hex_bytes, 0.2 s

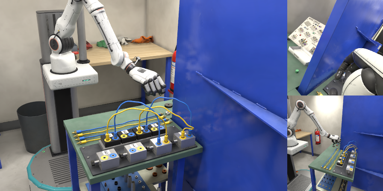R 88 640 1423, 41 91 -10, 68 -38 -63, 12, tips 25 43 155, 24 91 157, 9 62 105, -14 57 94, -30 55 84. Base. Camera 787, 1 41 91, 100 -2 0

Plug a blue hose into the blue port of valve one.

7E773A8C585F890995E83800800800800800800800800800800800800800800800800800800
